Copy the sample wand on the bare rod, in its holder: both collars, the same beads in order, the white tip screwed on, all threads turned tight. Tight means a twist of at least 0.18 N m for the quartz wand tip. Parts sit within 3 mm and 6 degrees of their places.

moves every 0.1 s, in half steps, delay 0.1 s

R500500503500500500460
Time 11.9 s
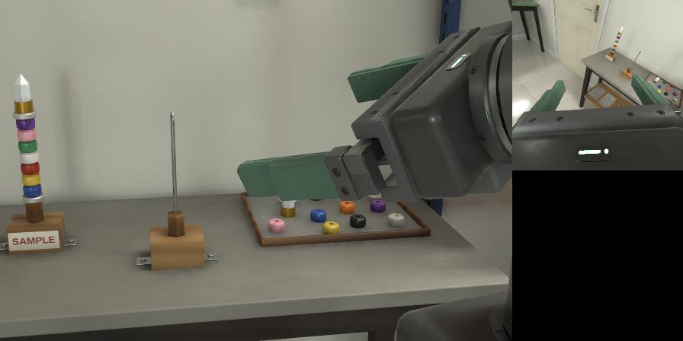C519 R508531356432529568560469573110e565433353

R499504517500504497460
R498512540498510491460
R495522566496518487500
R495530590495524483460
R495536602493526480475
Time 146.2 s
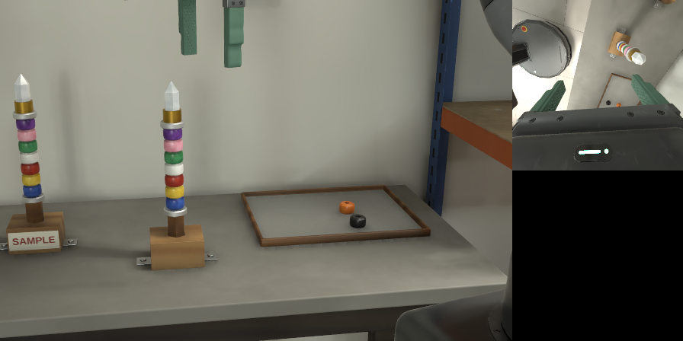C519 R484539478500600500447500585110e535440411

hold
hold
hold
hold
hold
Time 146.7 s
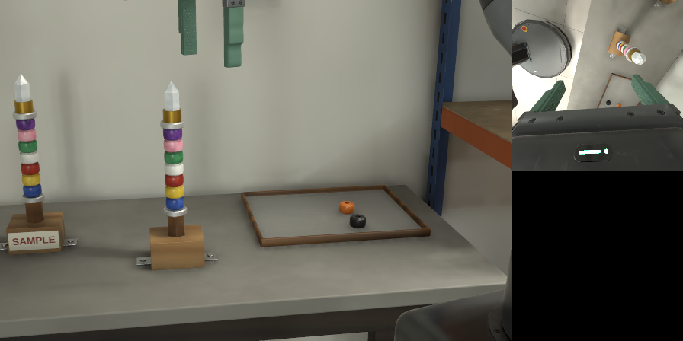C519 R484539478500600500447500585110e535440411

hold
hold
hold
hold
hold
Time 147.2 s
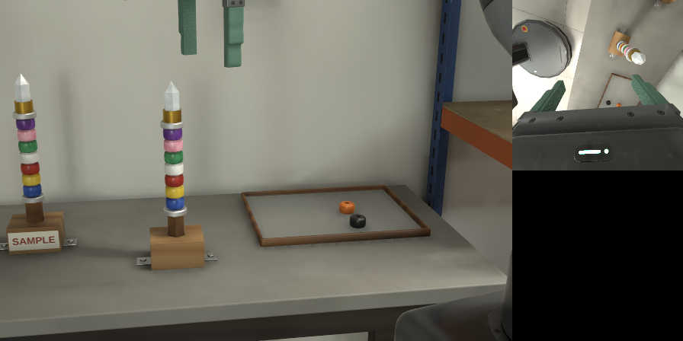C519 R484539478500600500447500585110e535440411

done
